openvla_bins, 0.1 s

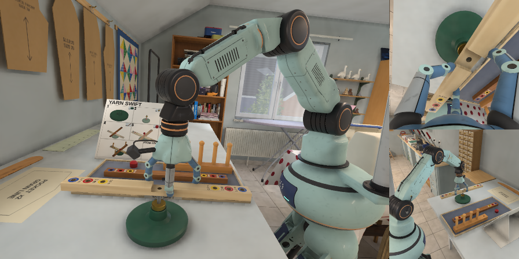R -59 151 461, -9 96 27, -1 -27 96, 84, tips 0 -6 143, 60 38 145, -60 42 145. Base. Camera 1212, 8 -97 -22

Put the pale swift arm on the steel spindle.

128 130 128 128 128 128 124 128 128 128 128 128 128 128 128 128 128 128 128
